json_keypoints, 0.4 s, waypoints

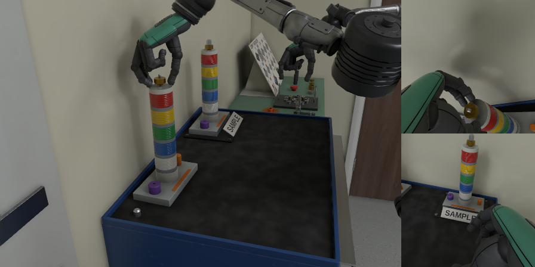R 426 -252 171, 7 49 -87, 99 -14 0, 39, tips 15 9 125, 15 84 126, 6 44 74, -10 40 66, -21 39 59. L 687 149 259, 1 0 -100, -92 -38 -1, 30, tips 15 -25 124, 24 -70 125, 6 -70 125, -10 -40 62, -21 -39 56. Base. Camera 399 823 461, 26 -87 -41, -96 -28 -3
{"right": {"points": [417.5, -310.8, 275.3, 396.2, -247.6, 171.2, 455.0, -256.1, 170.9], "thumb": [15.4, 9.4, 124.5], "index": [15.2, 83.8, 125.7], "middle": [6.5, 43.7, 74.4], "ring": [-10.0, 40.1, 65.7], "little": [-21.4, 39.0, 59.2]}, "left": {"points": [685.5, 148.4, 379.4, 663.4, 139.3, 259.1, 710.0, 158.4, 259.7], "thumb": [14.9, -24.6, 124.3], "index": [24.2, -69.7, 125.4], "middle": [5.7, -70.1, 125.2], "ring": [-9.6, -40.1, 61.5], "little": [-21.3, -38.9, 55.7]}, "base": [0.0, 0.0, 0.000]}

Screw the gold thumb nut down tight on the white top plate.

{"right": {"points": [417.6, -311.0, 275.1, 396.3, -247.8, 171.1, 455.1, -256.3, 170.8], "thumb": [15.5, 9.5, 124.5], "index": [15.3, 84.0, 125.7], "middle": [6.5, 43.7, 73.7], "ring": [-10.1, 40.3, 65.7], "little": [-21.1, 39.0, 59.2]}, "left": {"points": [685.5, 145.4, 380.5, 668.4, 128.8, 260.2, 704.5, 164.1, 260.8], "thumb": [15.1, -24.3, 124.3], "index": [24.2, -69.3, 125.4], "middle": [6.4, -70.1, 125.3], "ring": [-9.5, -40.0, 64.1], "little": [-21.4, -38.9, 58.4]}}
